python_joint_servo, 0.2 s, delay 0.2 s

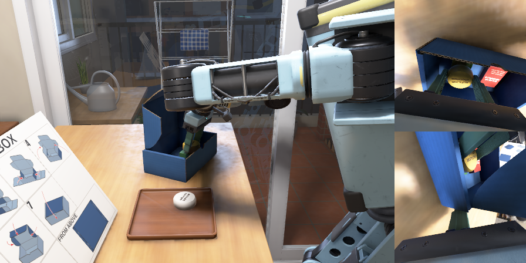R joints 63 20 -35 67 82 -75 22, 588 -98 41, 6 76 -64, 5 64 77, 0. L joints 101 6 -101 88 66 -76 82, 492 -37 51, 26 -1 -97, 8 100 1, 57. Torso joints 461. Base. Camera 87 892 496, 36 -86 -37, -93 -38 -1
right.servo_j([1.096, 0.348, -0.602, 1.162, 1.434, -1.313, 0.379])
right.gripper.move(0.000)
left.servo_j([1.755, 0.108, -1.762, 1.531, 1.152, -1.325, 1.433])
left.gripper.move(0.057)
torso.move(0.461)
base.move(0.000, 0.000, 0.000)

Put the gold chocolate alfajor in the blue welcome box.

left.servo_j([1.754, 0.102, -1.788, 1.518, 1.149, -1.297, 1.438])
left.gripper.move(0.068)
